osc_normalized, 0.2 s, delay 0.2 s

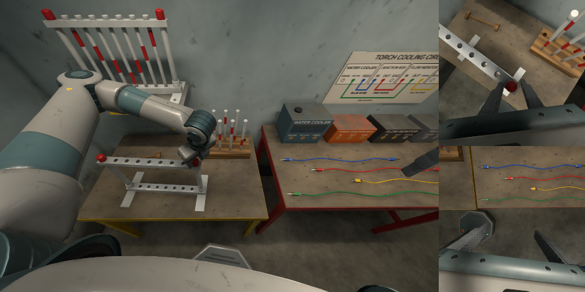R 411 -538 481, 0 0 -100, 0 -100 0, 128. L 462 163 317, 19 23 -95, 77 -64 0, 50. Base. Camera 131 9 828, 64 10 -76, 15 -99 0

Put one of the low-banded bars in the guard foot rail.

[0.000, 0.000, 0.000, 0.000, 0.000, 0.000, -1.00, -0.016, -0.021, 0.110, 0.000, 0.000, 0.000, 0.23, 0.000, 0.000, 0.000]
